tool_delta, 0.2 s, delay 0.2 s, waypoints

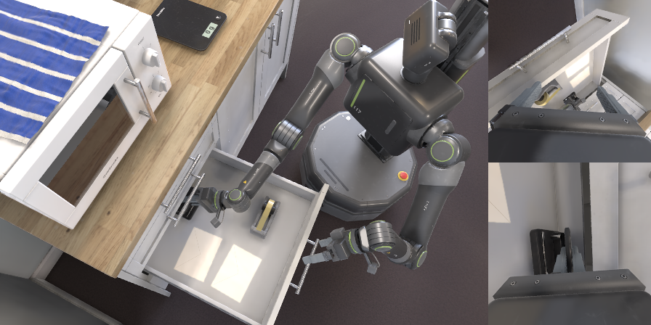R -198 1209 404, -92 38 12, -36 -92 15, 9. L 228 1088 204, -70 71 -6, -57 -62 -54, 110. Camera 1276, 1 91 42, 100 -1 0

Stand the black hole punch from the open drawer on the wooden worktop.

R525514435491503500491 L501500498500500499500
